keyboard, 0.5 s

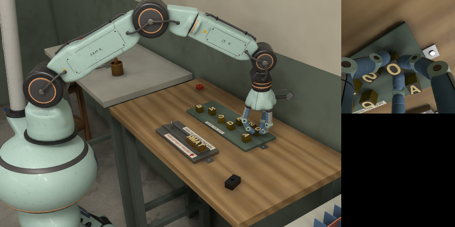R 236 721 1172, -1 100 0, -51 0 -86, 19, tips 0 -21 146, 8 5 145, -19 12 146. Base. Camera 756, -4 48 88, 100 8 0

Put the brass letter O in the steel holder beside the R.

> a11 r43 q8 x15 thumb 0 2 0 index -1 -1 -1 middle 1 -1 -1
